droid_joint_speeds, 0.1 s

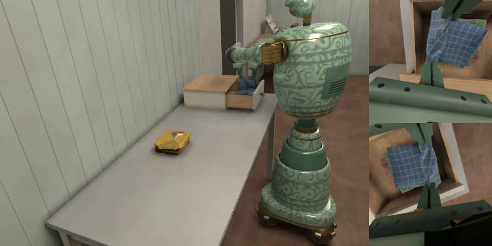R joints 101 11 -108 94 107 -86 82, 481 -13 956, 19 -2 -98, 45 -89 10, 3. L joints 85 6 -85 54 116 -98 -78, 576 22 946, -3 -15 -99, -43 90 -12, 2. Torso joints 350. Base. Camera -992 1268 1558, 81 -39 -43, -47 -88 -9

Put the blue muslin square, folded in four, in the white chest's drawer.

[-0.01, -0.21, -0.08, -0.07, -0.01, -0.05, 0.21, 1.00, -0.09, 0.28, 0.02, 0.45, -0.18, 0.22, 0.00, 1.00, 0.000, 0.000, 0.000, 0.00]
